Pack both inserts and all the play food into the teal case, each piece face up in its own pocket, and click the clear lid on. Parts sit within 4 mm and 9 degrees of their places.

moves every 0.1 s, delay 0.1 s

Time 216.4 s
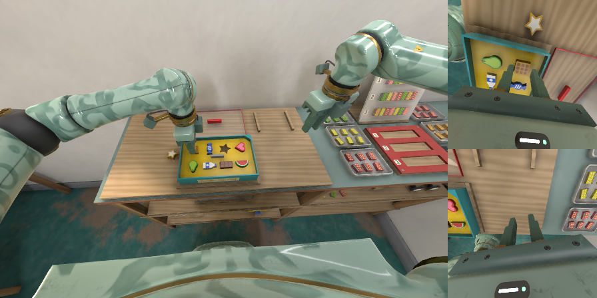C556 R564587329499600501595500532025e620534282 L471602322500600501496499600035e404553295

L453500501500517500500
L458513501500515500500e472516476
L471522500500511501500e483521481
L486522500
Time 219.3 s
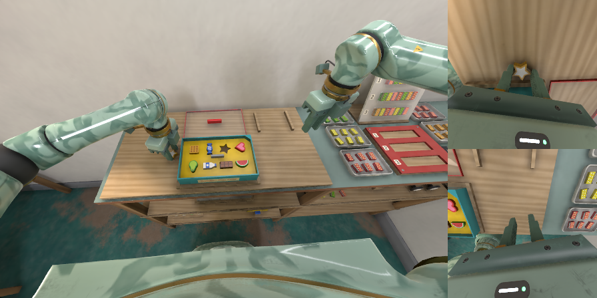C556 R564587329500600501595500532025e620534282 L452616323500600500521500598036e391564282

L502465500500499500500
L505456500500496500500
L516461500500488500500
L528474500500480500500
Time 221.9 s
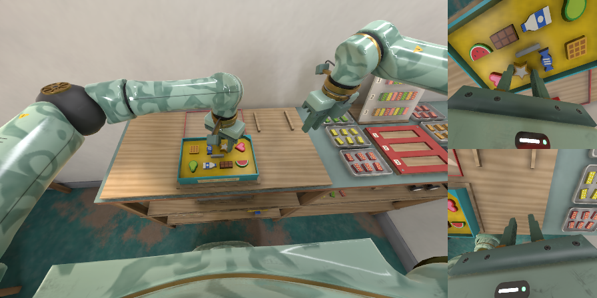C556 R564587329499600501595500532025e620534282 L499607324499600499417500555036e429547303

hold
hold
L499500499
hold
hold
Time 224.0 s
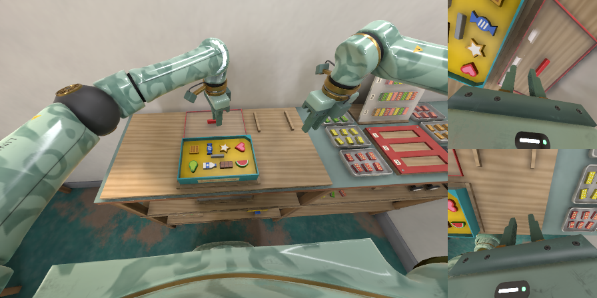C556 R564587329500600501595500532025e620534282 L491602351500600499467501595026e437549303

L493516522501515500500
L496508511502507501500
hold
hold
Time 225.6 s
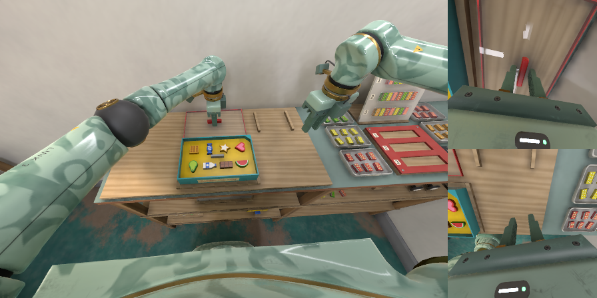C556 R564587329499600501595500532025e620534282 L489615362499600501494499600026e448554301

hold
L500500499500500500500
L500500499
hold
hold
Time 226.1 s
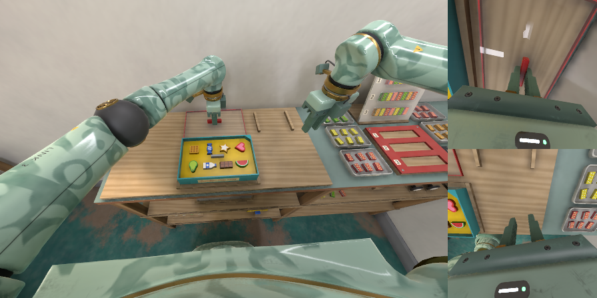C556 R564587329499600501595500532025e620534282 L489615362500600500494500600011e448554301

L500491500
L500480499
L500466497
L500458492
L502465479
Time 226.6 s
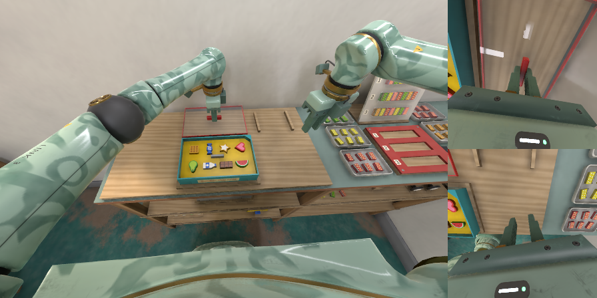C556 R564587329499600501595500532025e620534282 L489608361500600501494499600011e445551302

L504479463
L505491445
L506497433498500500500
L506500427
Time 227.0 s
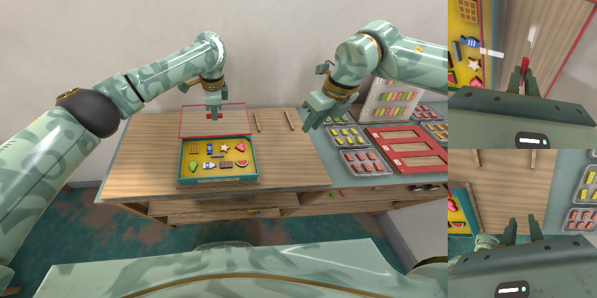C556 R564587329499600501595500532025e620534282 L490598348500600502494498600011e432550303

L506500430
L505500443
L504501459
L502504477
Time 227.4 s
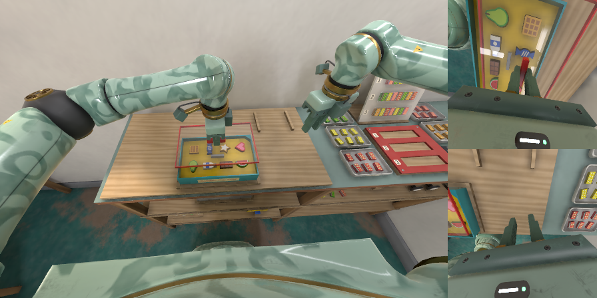C556 R564587329499600501595500532025e620534282 L492597321500600502494498600011e422549302

L501506490
L500505497
hold
hold
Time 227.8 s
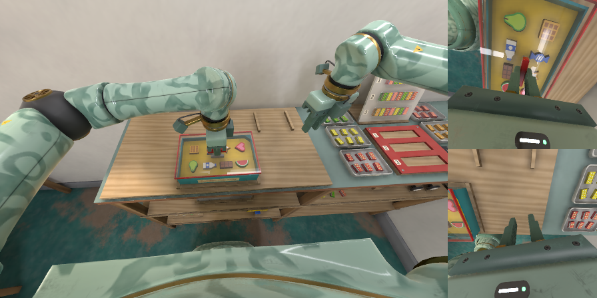C556 R564587329499600501595500532025e620534282 L493599315500600500494500600011e422549301

hold
hold
L500503500
L501505500500501500500
L501504499
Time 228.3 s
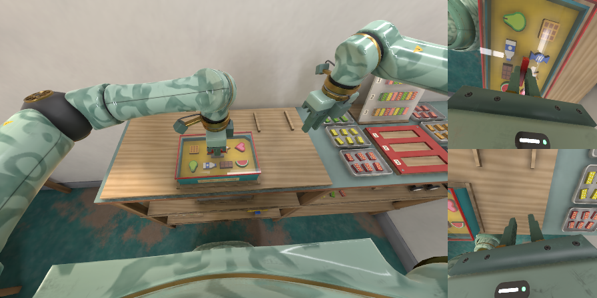C556 R564587329500600501595500532025e620534282 L493600315500600500494500600011e421550301

hold
hold
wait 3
L499500499
L499502499
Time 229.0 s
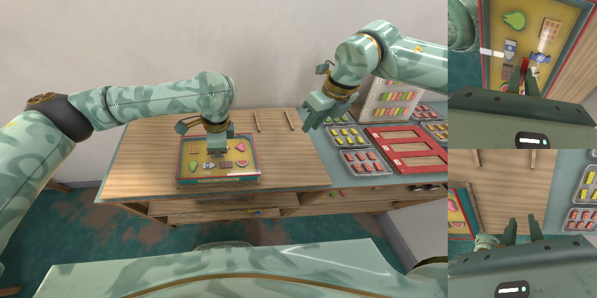C556 R564587329499600501595500532025e620534282 L493601315500600500495500600011e422551301

L500503499
L500503500
L500503500500500500500
L500502500
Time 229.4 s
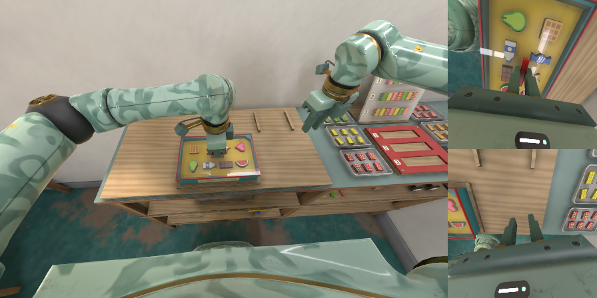C556 R564587329499600501595500532025e620534282 L493603315500600500495500600011e422552301

L500501499
hold
hold
L500500500
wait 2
L500502499
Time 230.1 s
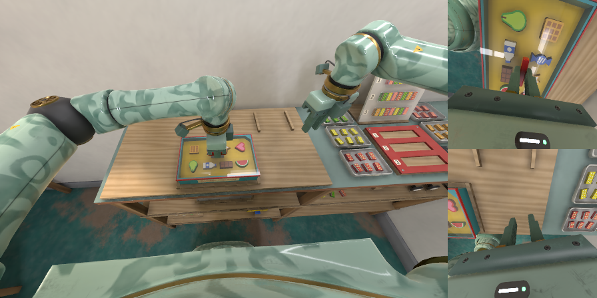C556 R564587329500600501595500532025e620534282 L493603315500600500494500600011e422552301

L500505499
L500507499
L500510500
L500511500
L500512499
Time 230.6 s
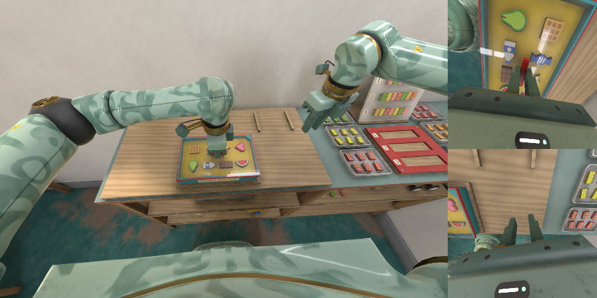C556 R564587329500600501595500532025e620534283 L493604315500600501495499600011e422553301

L500513499
L500514499
hold
L499513499
L500510499
L500506499
L500502499
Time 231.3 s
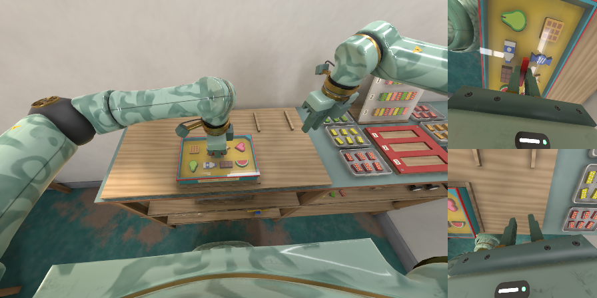C556 R564587329500600501595500532025e620534283 L493604315500600501494499600011e422552301

L500499499
L500498499
hold
L500497500
hold
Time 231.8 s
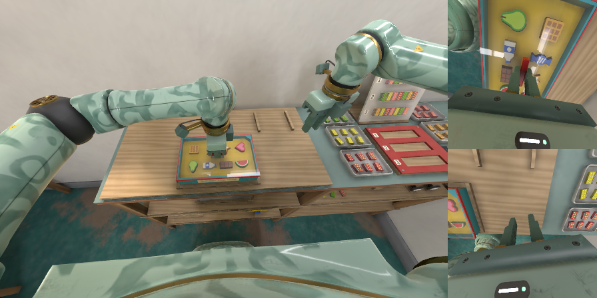C556 R564587329499600501595500532025e620534282 L493603315500600501495499600011e421552301

hold
hold
L500499499
L500501499500500500512
hold
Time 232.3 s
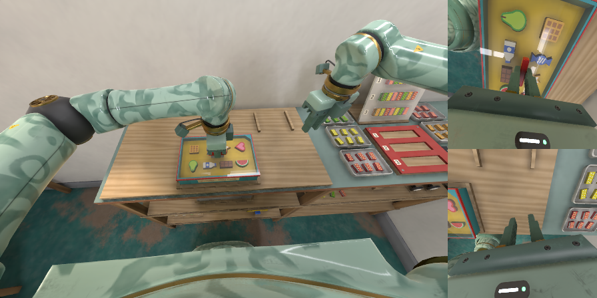C556 R564587329499600501595500532025e620534282 L493603315500600501495499600011e421552301

L499499499
L498492499
L495484499
L484472499
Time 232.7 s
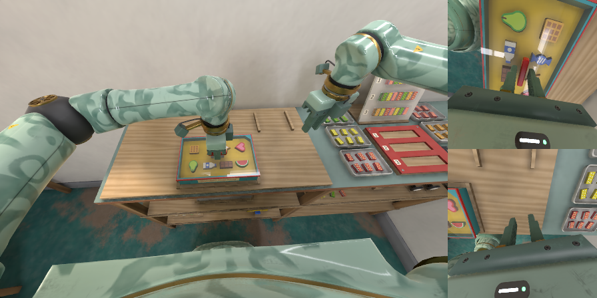C556 R564587329499600501595500532025e620534282 L493602315500600501495499600023e421551301

L470465498
L454469497e458480488
L442480496e448490480
L435491496e443498472
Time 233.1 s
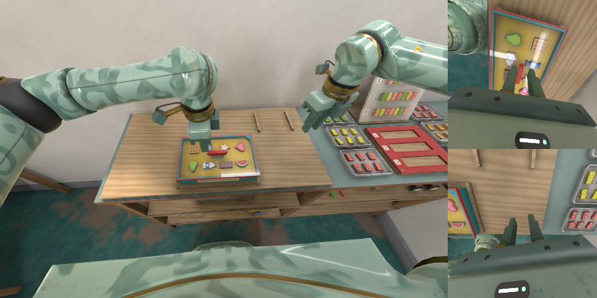C556 R564587329499600501595500532025e620534282 L481590314500600501495499600023e410542299

L435498495499500501500e445501467
L438500495e452502465
L445500496e460502466
L459500497499500501500e472501474
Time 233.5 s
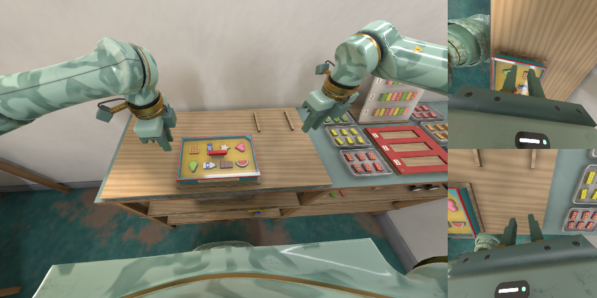C556 R564587329499600501595500532025e620534282 L455588313500600501495499600023e388542286

L474501498e484501484
L488500499
hold
hold
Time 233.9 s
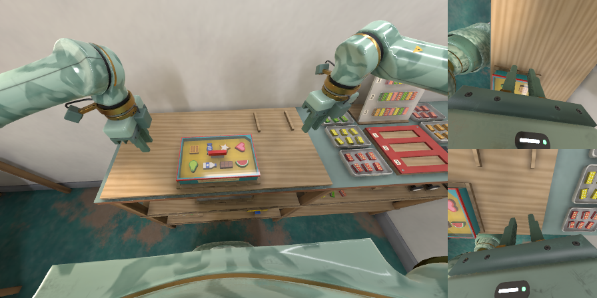C556 R564587329499600501595500532025e620534282 L443588312500600500495500600023e380543278

hold
hold
hold
hold
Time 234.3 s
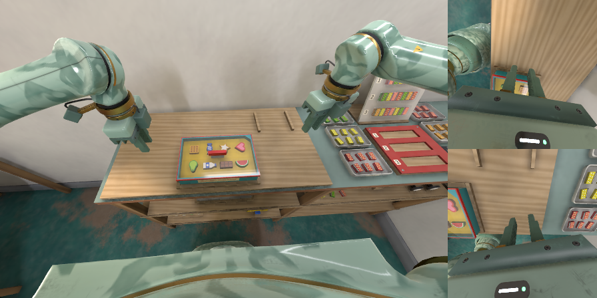C556 R564587329500600501595500532025e620534282 L443588312500600500495500600023e380542278

hold
hold
hold
hold
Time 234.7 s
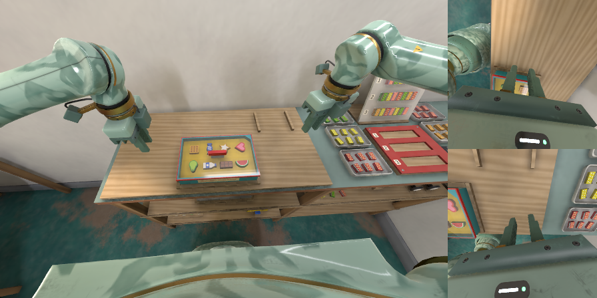C556 R564587329500600501595500532025e620534282 L443588312499600500495500600023e380542278

done
